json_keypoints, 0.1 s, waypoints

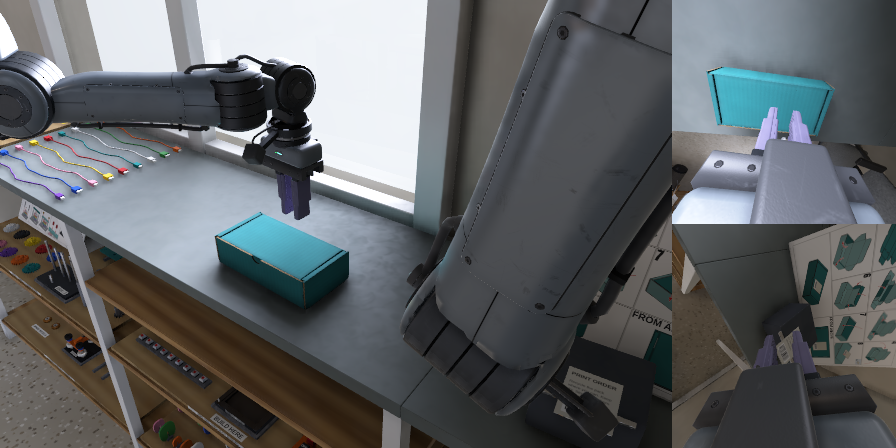R 281 -483 144, 68 2 -73, 73 -6 68, 25. L 404 -45 128, 1 0 -100, -7 -100 0, 20. Base. Camera -153 -593 565, 66 54 -52, 63 -78 -2
{"right": {"points": [199.2, -485.5, 231.7, 264.6, -481.4, 128.7, 297.7, -484.2, 159.5]}, "left": {"points": [403.3, -44.8, 247.6, 402.8, -65.1, 127.7, 405.7, -25.5, 127.6]}, "base": [0.0, 0.0, 0.000]}

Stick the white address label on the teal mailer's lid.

{"right": {"points": [177.8, -537.3, 223.8, 251.3, -531.1, 126.4, 281.7, -531.0, 160.0]}, "left": {"points": [402.9, -44.7, 247.4, 401.9, -64.6, 127.4, 405.2, -25.0, 127.4]}}
